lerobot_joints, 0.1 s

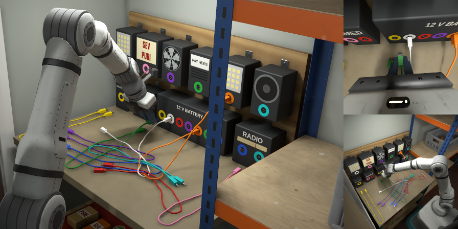R joints -29 24 101 -27 30 46, 629 258 60, 50 2 -87, 5 -100 1, 15. Torso joints 341. Camera -288 -744 667, 65 64 -40, 71 -70 4
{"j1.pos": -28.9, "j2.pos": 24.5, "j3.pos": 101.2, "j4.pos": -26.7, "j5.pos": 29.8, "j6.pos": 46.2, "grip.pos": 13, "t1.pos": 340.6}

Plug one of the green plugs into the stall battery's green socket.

{"j1.pos": -26.5, "j2.pos": 21.0, "j3.pos": 100.8, "j4.pos": -22.7, "j5.pos": 32.7, "j6.pos": 40.2, "grip.pos": 0, "t1.pos": 340.7}
